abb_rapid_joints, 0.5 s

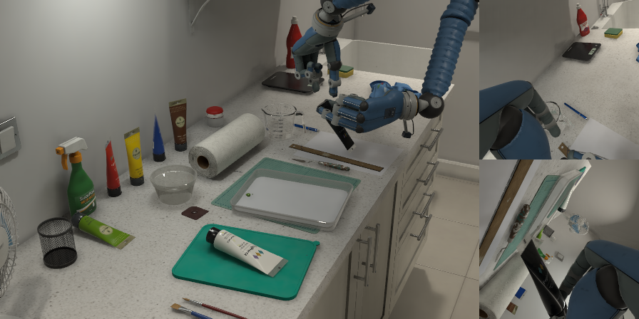R joints 100 28 36 113 -49 68 -126, 757 -74 172, 100 1 9, -1 100 0, 16, tips 27 46 197, 28 103 199, 11 72 101, -19 68 90. L joints 132 -23 6 68 -149 35 154, 781 -98 228, -17 0 -98, -85 51 15, 38, tips 26 -31 198, 27 -119 200, 11 -70 120, -19 -65 107. Torso joints 367. Camera 106 1664 938, 43 -78 -45, -88 -47 -2
T_ROB_R: MoveAbsJ [100.4,27.8,35.6,113.4,-48.7,68.4,-125.9], vmax, fine, tool0;
T_ROB_R: g_MoveTo 15.8;
T_ROB_R: Set_thumb [26.5,45.8,197.2];
T_ROB_R: Set_index [28.3,102.9,199.4];
T_ROB_R: Set_middle [11.1,72.3,101.3];
T_ROB_R: Set_ring [-18.6,68.4,90.2];
T_ROB_L: MoveAbsJ [131.8,-23.3,6.1,68.0,-148.9,35.4,153.9], vmax, fine, tool0;
T_ROB_L: g_MoveTo 37.7;
T_ROB_L: Set_thumb [26.0,-31.0,197.8];
T_ROB_L: Set_index [26.7,-119.3,199.9];
T_ROB_L: Set_middle [10.9,-70.0,119.6];
T_ROB_L: Set_ring [-18.5,-64.7,106.5];
Set_torso [366.7];

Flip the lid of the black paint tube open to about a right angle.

T_ROB_R: MoveAbsJ [100.4,27.8,35.6,113.4,-48.6,68.3,-125.9], vmax, fine, tool0;
T_ROB_R: g_MoveTo 0.4;
T_ROB_R: Set_thumb [30.2,77.4,187.1];
T_ROB_R: Set_index [33.7,70.9,188.5];
T_ROB_R: Set_middle [11.1,71.7,101.6];
T_ROB_R: Set_ring [-18.5,67.6,90.5];
T_ROB_L: MoveAbsJ [130.7,-22.7,6.3,69.6,-148.2,33.0,151.9], vmax, fine, tool0;
T_ROB_L: g_MoveTo 37.0;
T_ROB_L: Set_thumb [26.0,-31.2,197.8];
T_ROB_L: Set_index [26.9,-119.1,199.9];
T_ROB_L: Set_middle [10.1,-70.3,119.7];
T_ROB_L: Set_ring [-18.5,-64.7,106.0];
